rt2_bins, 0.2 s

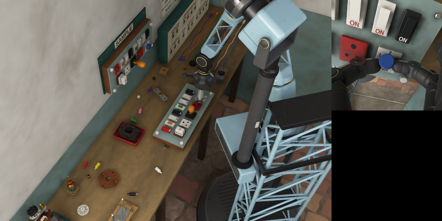R 439 203 853, 0 0 -100, 89 -45 0, 17, tips 0 -22 157, 30 95 177, 0 18 158, -30 95 176. Camera -799 734 2347, 61 -17 -77, -26 -97 1

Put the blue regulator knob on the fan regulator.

0 128 128 128 128 128 128 229 128 123 129 128 128 128 128 134 129 128 128 128
